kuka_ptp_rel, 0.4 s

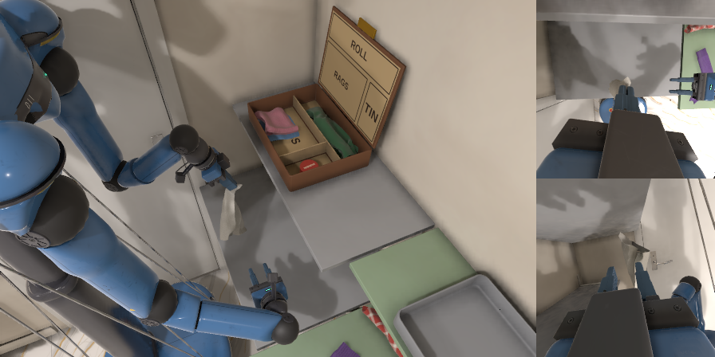R joints 25 5 68 62 -105 64, 411 -160 176, 1 94 -35, -100 1 -1, 35. L joints -33 -2 134 -9 -109 18, 411 42 364, 41 -9 -91, -18 -98 1, 2. Torso joints 839. Base. Camera 303 -669 1196, 20 63 -75, 93 -36 -5

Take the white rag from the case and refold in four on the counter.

R: PTP_REL {A1 -0.98, A2 0.57, A3 -2.06, A4 2.22, A5 -0.07, A6 -0.14}
L: PTP_REL {A1 1.41, A2 0.10, A3 -0.89, A4 0.12, A5 -0.92, A6 0.54}
L: GRIP(0.9)
